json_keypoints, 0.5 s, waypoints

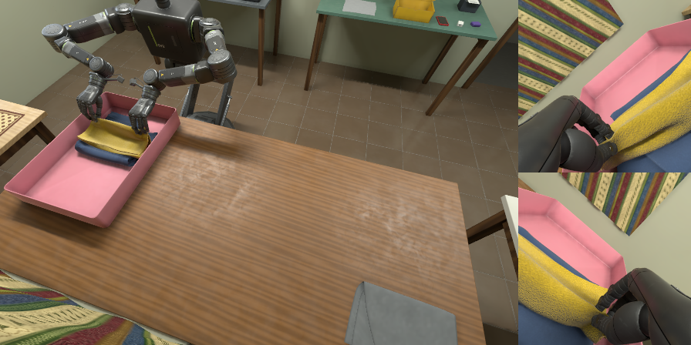R 572 -132 85, 40 -1 -92, 92 5 40, 0, tips 19 40 124, 22 56 126, 1 50 125, -13 47 122, -28 49 109. L 574 93 86, 40 0 -92, -92 6 -40, 3, tips 18 -39 124, 22 -58 128, 6 -57 127, -13 -48 121, -28 -49 110. Base. Camera 1149 795 870, -55 -16 -82, -30 95 2
{"right": {"points": [524.0, -131.2, 195.2, 562.9, -132.4, 81.2, 581.2, -131.5, 89.2], "thumb": [19.1, 39.6, 124.1], "index": [21.8, 55.6, 126.2], "middle": [1.5, 50.4, 124.8], "ring": [-12.9, 46.6, 122.0], "little": [-27.9, 49.0, 109.0]}, "left": {"points": [526.8, 93.5, 196.0, 563.9, 93.9, 81.2, 585.1, 92.6, 90.4], "thumb": [18.4, -39.4, 124.1], "index": [22.4, -57.7, 127.6], "middle": [5.5, -57.2, 126.7], "ring": [-12.8, -47.7, 121.4], "little": [-27.9, -48.8, 109.5]}, "base": [0.0, 0.0, 0.000]}

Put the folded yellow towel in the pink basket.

{"right": {"points": [497.3, -131.8, 170.8, 542.7, -132.2, 59.2, 560.5, -131.3, 68.2], "thumb": [22.3, 80.9, 97.8], "index": [18.5, 28.4, 112.1], "middle": [4.5, 38.8, 118.6]}, "left": {"points": [499.9, 93.4, 171.1, 544.5, 93.9, 59.2, 562.4, 92.7, 68.2], "thumb": [22.3, -81.0, 97.8], "index": [18.3, -25.6, 112.0], "middle": [4.5, -42.8, 118.7], "ring": [-12.7, -47.2, 121.1], "little": [-27.7, -49.4, 109.5]}, "base": [0.0, 0.1, 0.000]}
